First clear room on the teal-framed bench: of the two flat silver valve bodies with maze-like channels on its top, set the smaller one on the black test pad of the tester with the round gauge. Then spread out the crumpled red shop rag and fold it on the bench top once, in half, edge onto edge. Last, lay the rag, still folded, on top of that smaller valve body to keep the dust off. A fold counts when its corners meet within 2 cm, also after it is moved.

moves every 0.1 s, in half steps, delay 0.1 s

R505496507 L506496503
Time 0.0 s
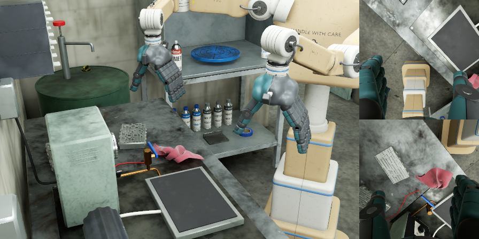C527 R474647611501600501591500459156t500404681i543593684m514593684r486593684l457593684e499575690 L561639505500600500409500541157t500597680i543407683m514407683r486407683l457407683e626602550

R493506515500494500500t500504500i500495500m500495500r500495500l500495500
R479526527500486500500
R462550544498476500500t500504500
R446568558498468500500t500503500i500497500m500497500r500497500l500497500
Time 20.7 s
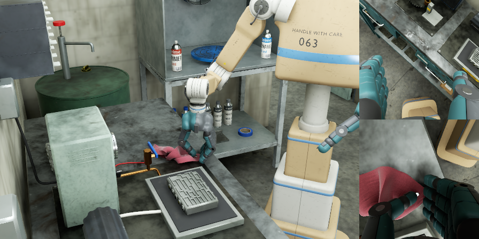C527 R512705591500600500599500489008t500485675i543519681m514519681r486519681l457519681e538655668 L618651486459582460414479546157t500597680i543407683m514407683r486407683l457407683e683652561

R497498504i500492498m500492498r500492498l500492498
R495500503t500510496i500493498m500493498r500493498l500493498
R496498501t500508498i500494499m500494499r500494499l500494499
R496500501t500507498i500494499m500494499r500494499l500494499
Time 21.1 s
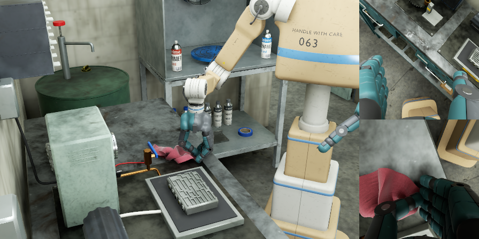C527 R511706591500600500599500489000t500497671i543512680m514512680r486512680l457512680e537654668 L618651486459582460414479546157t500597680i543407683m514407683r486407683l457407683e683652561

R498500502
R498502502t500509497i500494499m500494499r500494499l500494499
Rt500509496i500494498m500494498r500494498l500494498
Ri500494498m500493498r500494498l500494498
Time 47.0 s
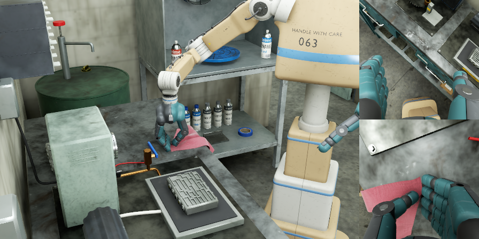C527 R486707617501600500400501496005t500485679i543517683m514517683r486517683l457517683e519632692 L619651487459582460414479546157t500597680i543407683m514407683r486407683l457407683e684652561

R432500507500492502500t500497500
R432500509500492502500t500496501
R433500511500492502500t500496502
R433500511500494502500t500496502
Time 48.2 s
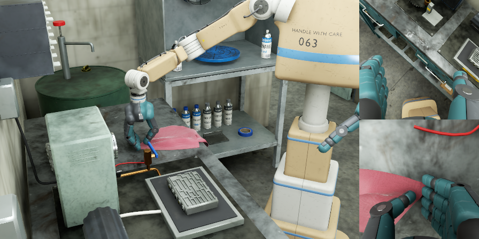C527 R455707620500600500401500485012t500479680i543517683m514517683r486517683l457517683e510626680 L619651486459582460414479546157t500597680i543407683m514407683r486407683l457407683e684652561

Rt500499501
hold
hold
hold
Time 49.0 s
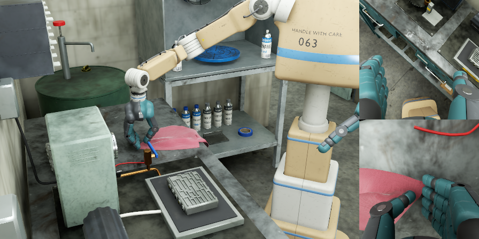C527 R455704620500600500401500485016t500477681i543519683m514519683r486519683l457519683e510625681 L618651486459582460414479546157t500597680i543407683m514407683r486407683l457407683e684652561

R529460507500478502500t500483499i500518500m500518500r500518500l500518500
R535472508500462502500t500486499i500514500m500514500r500514500l500514500
R541482509500450500500
R543490507500444498500t500495500
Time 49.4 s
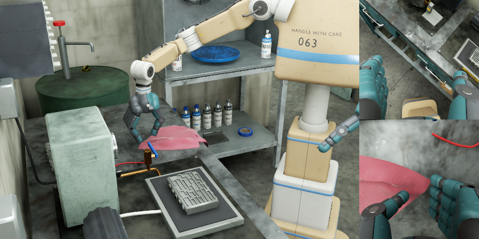C527 R461698621498600500407498464050t500461680i543537683m514537683r486537683l457537683e509619688 L619651486459582460414479546157t500597680i543407683m514407683r486407683l457407683e684652561

R547494508500444498500
R547496508500444500500
R549494510500444500500
R549492510500444500500
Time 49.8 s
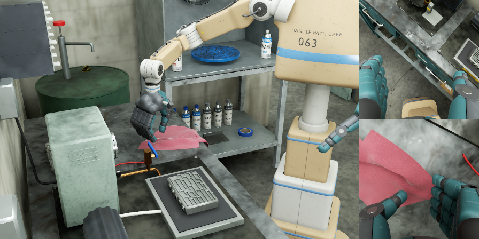C527 R471697622499600499430499429055t500458680i543539683m514539683r486539683l457539683e510617694 L618651486459582460414479546157t500597680i543407683m514407683r486407683l457407683e684652561

R551494511500442500500
R551494511500440500500
R553494511502438500500
R553494511502438498500
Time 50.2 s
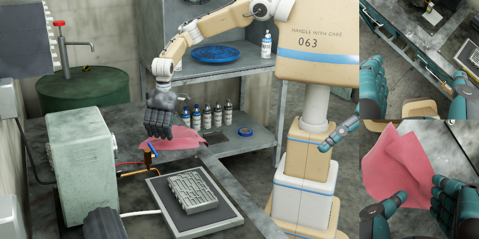C527 R483696624499600499474499404055t500458680i543539683m514539683r486539683l457539683e512613701 L619651486459582460414479546157t500597680i543407683m514407683r486407683l457407683e684652560

R553494509500440498500
R549494508500444500500
R543494509500450500500
R533494508500462498500
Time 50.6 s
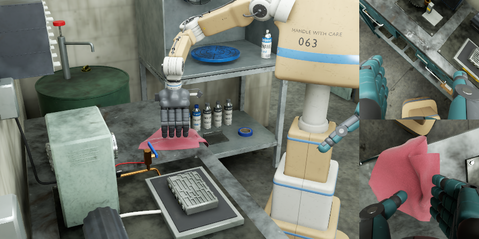C527 R493696626499600499516499401055t500458680i543539683m514539683r486539683l457539683e514612705 L619651486459582460414479546157t500597680i543407683m514407683r486407683l457407683e684652561

R524494504500474498500
R513496504500486500500
hold
hold
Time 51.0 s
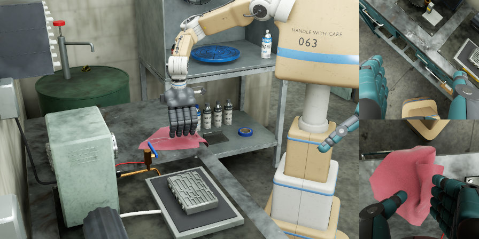C527 R496696627500600499528499404055t500458680i543539683m514539683r486539683l457539683e514611706 L618651486459582460414479546157t500597680i543407683m514407683r486407683l457407683e684652561

R502496500
R498496500502502500500
R483502493510508502500
R468508486516516503500
R463512482520520503500
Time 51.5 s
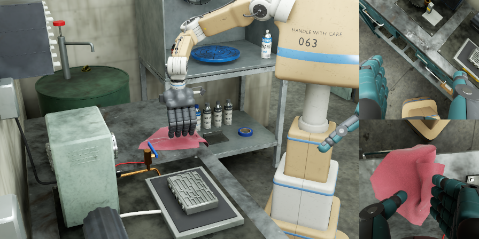C527 R494696626499600502526502403055t500458680i543539683m514539683r486539683l457539683e514615704 L619651486459582460414479546157t500597680i543407683m514407683r486407683l457407683e684652561

R466514482522518504500
R480518488515512505500
R493522495
R500524502
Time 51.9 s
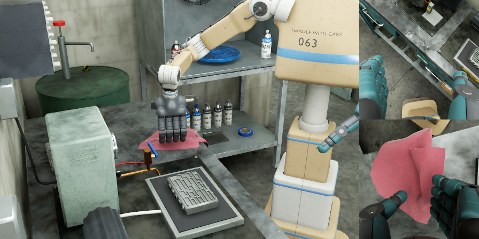C527 R486700622499599515514515402055t500458680i543539683m514539683r486539683l457539683e517630690 L618651486459582460414479546157t500597680i543407683m514407683r486407683l457407683e684652561

R502522502
R502512502500500500500
hold
R502496500
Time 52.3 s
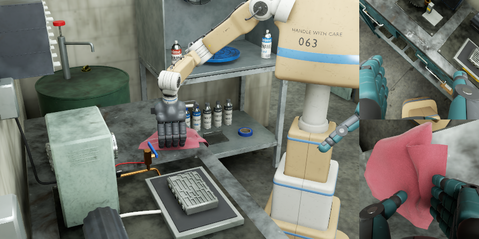C527 R486705623498599516513516402055t500458680i543539683m514539683r486539683l457539683e519634688 L619651486459582460414479546157t500597680i543407683m514407683r486407683l457407683e684652561

hold
hold
hold
R502496502
R500498502
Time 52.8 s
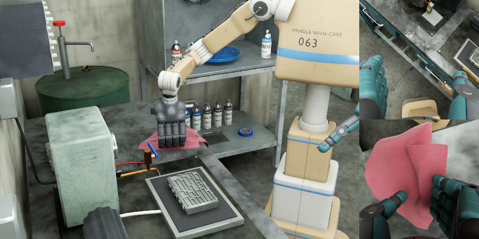C527 R486705623498599516513516402055t500458680i543539683m514539683r486539683l457539683e519634688 L618651486459582460414479546157t500597680i543407683m514407683r486407683l457407683e684652561

hold
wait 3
R502500502
R513502508500508500500
R529502521500522500500
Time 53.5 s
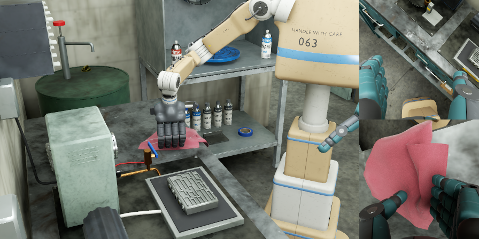C527 R485705623498599516513516402055t500458680i543539683m514539683r486539683l457539683e519634688 L618651486459582460414479546157t500597680i543407683m514407683r486407683l457407683e684652561

R541502531500532500500
R545502534502536500500
R547502534502536498500r500500501
R545502532502536498500
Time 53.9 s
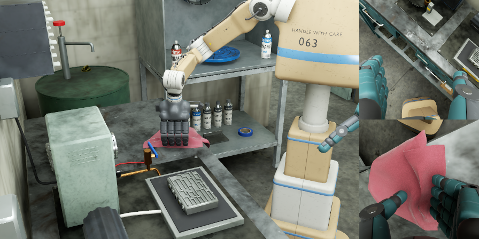C527 R492705627500599515493515401055t500458680i543539683m514539683r486539683l457539683e521632694 L619651486459582460414479546157t500597680i543407683m514407683r486407683l457407683e684652561

R545502532502534498500l500500501
R546502530500536498500
R540502527501534496500
R531502523503534496500
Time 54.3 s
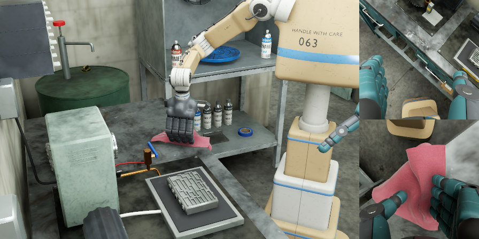C527 R501705633504599514468514406055t500458680i543539683m514539683r486539683l457539683e523629702 L619651486459582460414479546157t500597680i543407683m514407683r486407683l457407683e684652561

R523502518502532498500
R520502515502532498500
R520502515503532496500
R520502515503532496500
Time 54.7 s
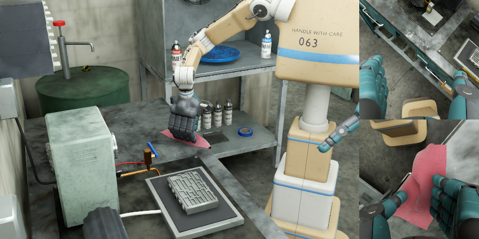C527 R506705636507599512447514416055t500458680i543539683m514539683r486539683l457539683e524626706 L618651486459582460414479546157t500597680i543407683m514407683r486407683l457407683e683652561

R520502515501534496500l500500501
R520502514500534498500
R518502513500532498500
R518502513501532496500
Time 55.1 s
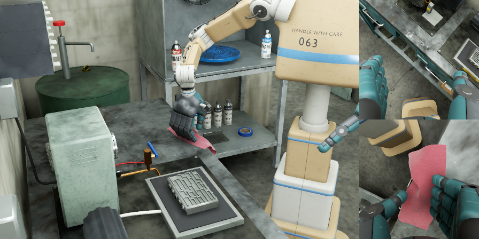C527 R510705638510599510429514431055t500458680i543539684m514539684r486539684l457539684e524623710 L618651486459582460414479546157t500597680i543407683m514407683r486407683l457407683e683652561

R518502513501532496500r500500501
R518502511501532496500
R518502511501532496500
R516502511501534496500
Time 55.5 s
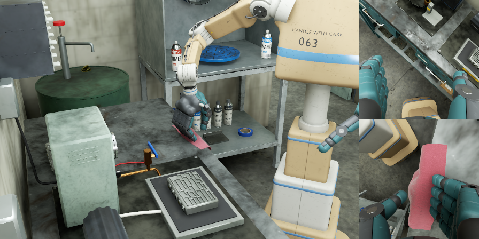C527 R513705640512599508415514449055t500458680i543539684m514539684r486539684l457539684e524619713 L619651486459582460414479546157t500597680i543407683m514407683r486407683l457407683e683652561

R512502510500526498500
R509502508500514498500
hold
Rl500501500
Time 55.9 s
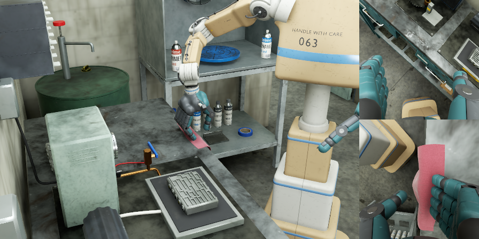C527 R515705641513599506408514464055t500458680i543539684m514539684r486539684l457539684e524617715 L619651486459582460414479546157t500597680i543407683m514407683r486407683l457407683e683652561

R504502503r500501500
hold
hold
hold
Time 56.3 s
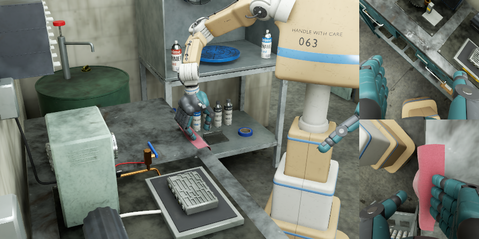C527 R515705641513599506408514465055t500458680i543539683m514539683r486539683l457539683e524617715 L618651486459582460414479546157t500597680i543407683m514407683r486407683l457407683e683652561

hold
hold
hold
hold
